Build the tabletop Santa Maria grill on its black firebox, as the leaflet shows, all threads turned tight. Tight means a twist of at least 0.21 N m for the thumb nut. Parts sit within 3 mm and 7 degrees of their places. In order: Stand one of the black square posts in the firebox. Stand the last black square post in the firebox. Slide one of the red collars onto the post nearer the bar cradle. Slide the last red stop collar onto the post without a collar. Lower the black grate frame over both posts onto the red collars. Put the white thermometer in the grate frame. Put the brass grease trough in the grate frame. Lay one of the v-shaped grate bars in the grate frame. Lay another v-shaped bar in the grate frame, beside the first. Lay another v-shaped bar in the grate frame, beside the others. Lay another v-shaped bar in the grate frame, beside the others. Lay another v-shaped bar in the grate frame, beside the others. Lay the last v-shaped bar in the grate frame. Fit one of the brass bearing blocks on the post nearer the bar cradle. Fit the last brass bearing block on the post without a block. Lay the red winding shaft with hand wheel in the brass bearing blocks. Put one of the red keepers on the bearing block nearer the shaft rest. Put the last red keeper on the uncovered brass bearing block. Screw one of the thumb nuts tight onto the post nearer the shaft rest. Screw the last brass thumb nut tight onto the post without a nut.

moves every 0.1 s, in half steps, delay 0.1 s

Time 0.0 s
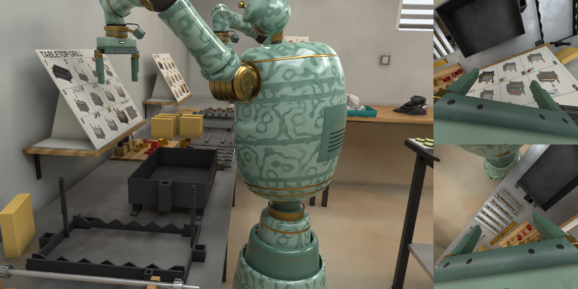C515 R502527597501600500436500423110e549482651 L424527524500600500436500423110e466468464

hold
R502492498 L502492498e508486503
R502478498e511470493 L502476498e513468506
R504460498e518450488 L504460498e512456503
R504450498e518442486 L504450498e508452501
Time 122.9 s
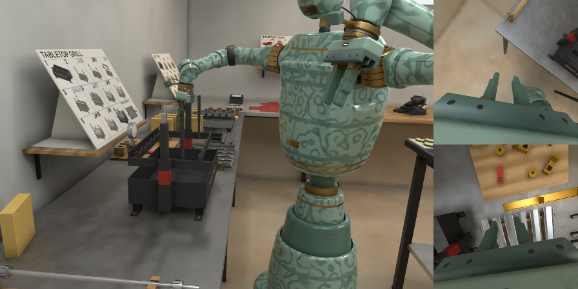C515 R462581633484599501510500600036e519509683 L558525430465592482467506594028e642505436

R504558595
R507558594501500503500
R507556589
R507552583
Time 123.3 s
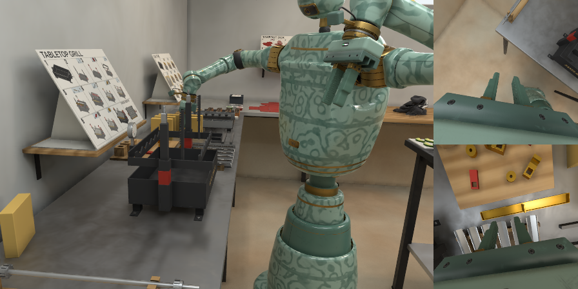C515 R463593653483598501509500600036e528512688 L558525430465592482467506594028e642505436

R504540566
R504528544
R502514523501500498500
hold
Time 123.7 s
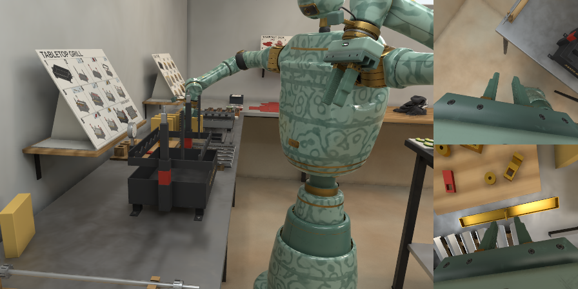C515 R464600663483599501509500600036e531512689 L558525430466592482467506594028e642505436

R500498500
hold
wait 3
R499500497
hold
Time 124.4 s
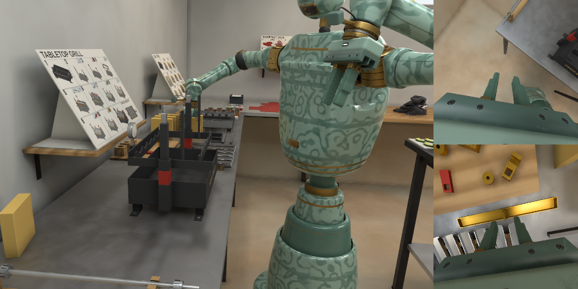C515 R464600663483599502509500600036e530512689 L558525430466592482467506594028e642505436

hold
hold
R499518497
R498536495
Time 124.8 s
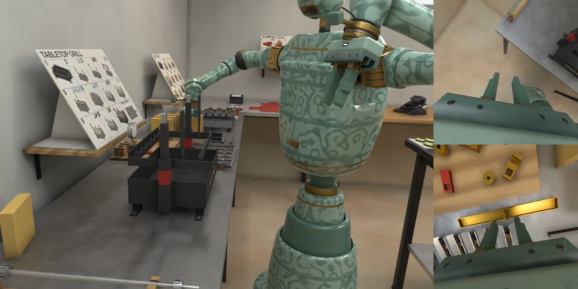C515 R463600663483599501509500600036e529512689 L558525430466592482467506594028e642505436

R495546496502500501500
R493544497
R495542497
R496534500499500502500
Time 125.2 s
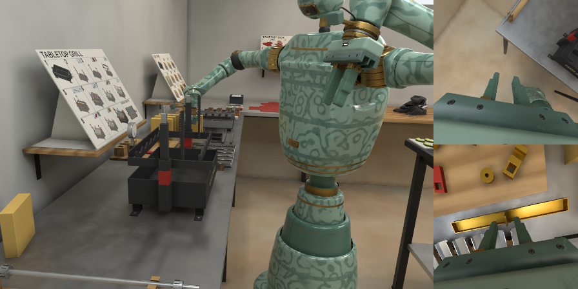C515 R462610662483599502509499600036e523513685 L558525430466592482467506594028e642505436

R497518501
hold
hold
R500498500500500500464
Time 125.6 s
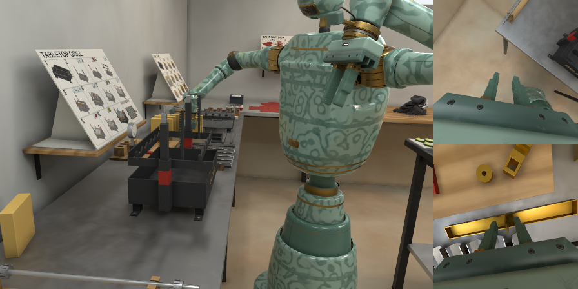C515 R462613662483598502510500600036e521513684 L558525430466592482467506594028e642505436

hold
hold
hold
hold
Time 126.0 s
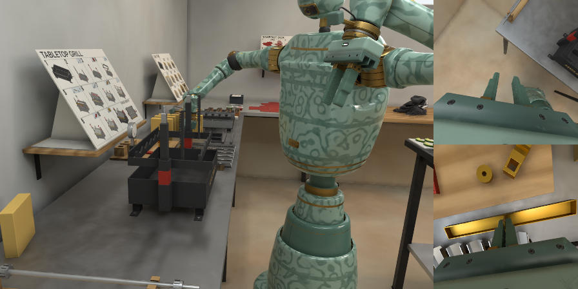C515 R462613662483598502510500600004e521513684 L558525430466592482467506594028e642505436

hold
R503476499
R501450494
R494426475
R489412453
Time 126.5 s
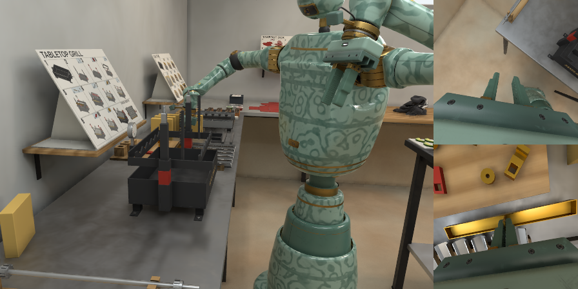C515 R461604660483598502510500600004e525512687 L558525430466592482467506594028e642505436

R484408440
R484408435
R485406433
R488406432
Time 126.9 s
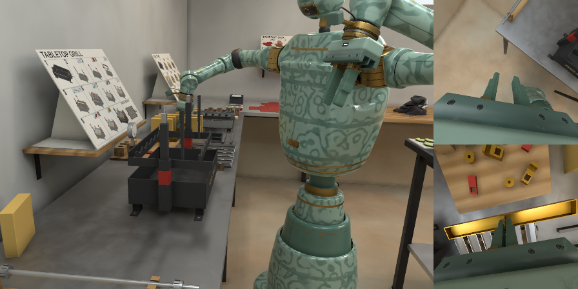C515 R458586647483598502510499600004e524510686 L558525430466592482467506594028e642505436

R489408430
R489410429498500499500
R492410428
R496410425
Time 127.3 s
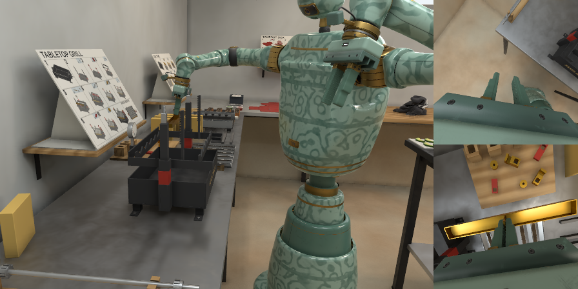C515 R456567633483599502510500600004e517507681 L558525430466592482467506594028e642505436

R498414424
R500414420
R504420420
R508422418
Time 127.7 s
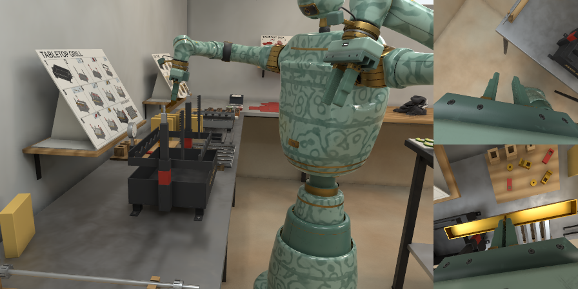C515 R455550617483599502510500600004e508501673 L558525430466592482467506594028e642505436

R514426414
R517430413
R523434409
R527440409
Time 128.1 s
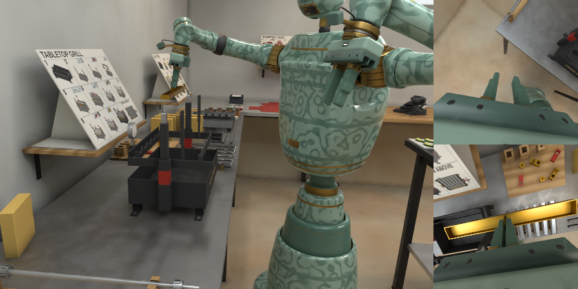C515 R459536598483599502510499600004e499493660 L558525430466592482467506594028e642505436

R535448406
R543458405e476462429
R549466406
R553474406
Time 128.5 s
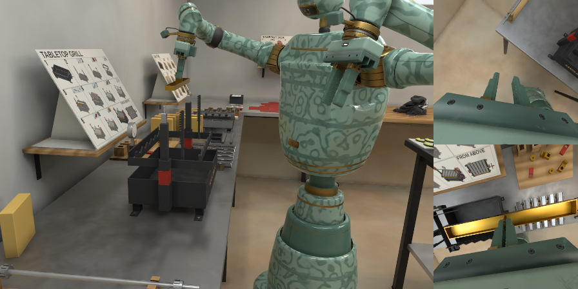C515 R467527578483598502510499599004e494486645 L558525430466592482467506594028e642505436

R558486406
R561496407
R562506410
R562514410
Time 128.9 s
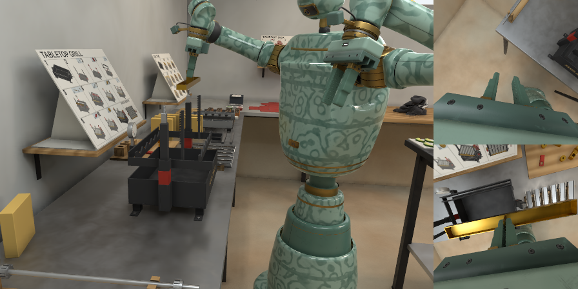C515 R479526558482598502510499599004e490483628 L558525430466592482467506594028e642505436

R561526412
R560536415
R555552422
R548564430
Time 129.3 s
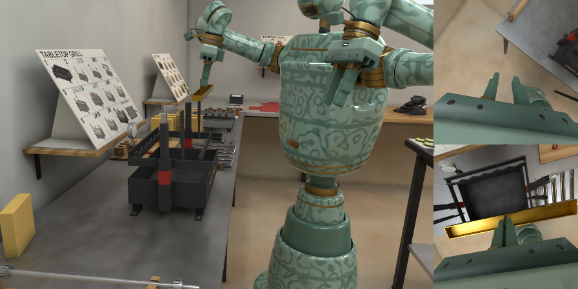C515 R491533540482598502510499600004e489486610 L558525430466592482467506594028e642505436

R541582442
R530592455
R520598472
R513594482
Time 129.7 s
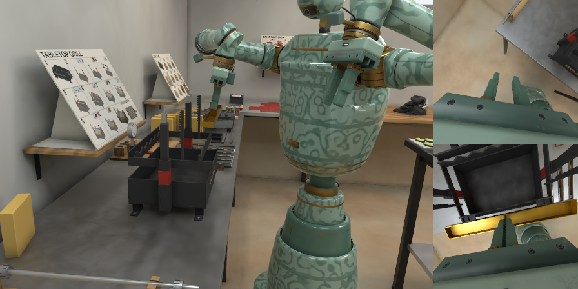C515 R498552530483598502510500600004e489497598 L558525430466592482467506594028e642505436

R509578491
R504554495
R502526501
hold
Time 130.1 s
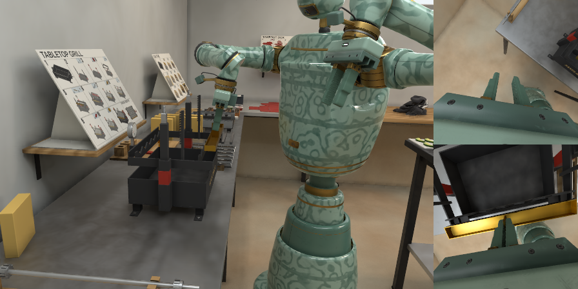C515 R499564529483598502510500600004e488505596 L558525430466592482467506594028e642505436

R499498502
R500498500
hold
hold
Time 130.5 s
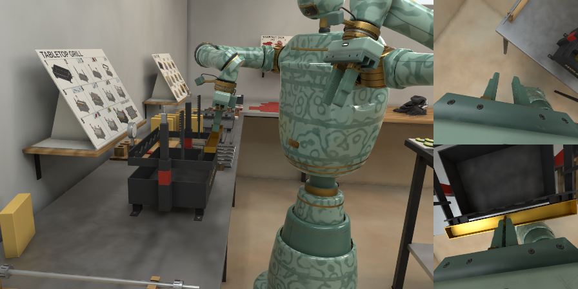C515 R499564529483598502510500600004e488505596 L558525430466592482467506594028e642505436

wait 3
R501496503
hold
hold
R502498501
hold
R501500503
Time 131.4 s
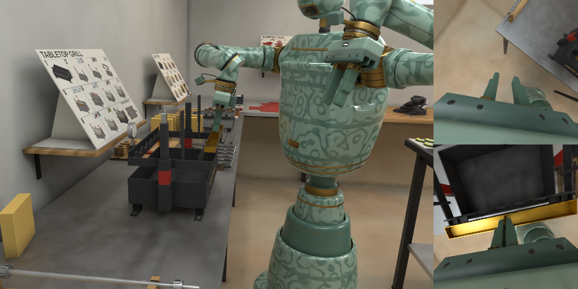C515 R499564529483598502510500600004e488505596 L558525430466592482467506594028e642505436

R495510502
R489524504499500502500
R489528504
R492526503
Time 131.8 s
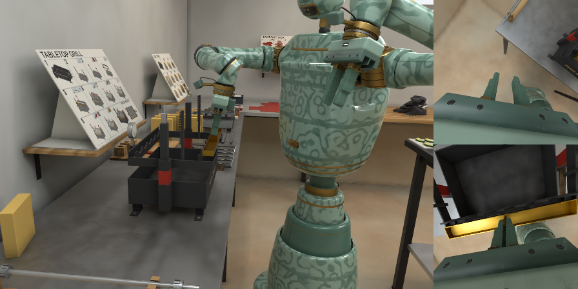C515 R498569529482598501509500600004e488508597 L558525430466592482467506594028e642505436

R497524501
R500522500
R500520500
R501518503
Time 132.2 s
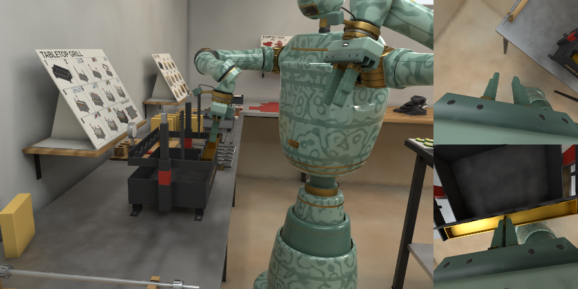C515 R497574529482598501509500600004e488511597 L558525430466592482467506594028e642505436

R501510503
hold
hold
hold
